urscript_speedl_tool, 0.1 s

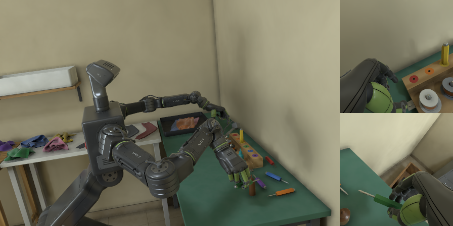R 190 559 899, 16 99 5, 42 -3 -91, 13, tips 15 32 124, 24 59 126, 7 60 125, -10 42 56, -22 41 51. L 234 559 1531, 18 92 -34, -98 18 -5, 25, tips 15 -19 124, 15 -75 125, 6 -43 74, -10 -40 66, -21 -39 60. Base. Camera 663, -4 29 96, 99 12 0

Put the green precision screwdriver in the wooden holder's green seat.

speedl(in_tool([0.000, -0.006, -0.007, -0.01, 0.01, -0.05]), a=5) # right
rq_move(254) # right
set_thumb([0.000, 0.000, 0.000]) # right
set_index([0.000, 0.000, 0.000]) # right
set_middle([0.000, 0.000, 0.000]) # right
set_ring([0.000, 0.000, 0.000]) # right
set_little([0.000, 0.000, 0.000]) # right
speedl(in_tool([0.000, 0.000, 0.000, 0.00, 0.00, 0.00]), a=5) # left
rq_move(189) # left
set_thumb([0.000, 0.000, 0.000]) # left
set_index([0.000, 0.000, 0.000]) # left
set_middle([0.000, 0.000, 0.000]) # left
set_ring([0.000, 0.000, 0.000]) # left
set_little([0.000, 0.000, 0.000]) # left
set_base([0.000, 0.000, 0.00])
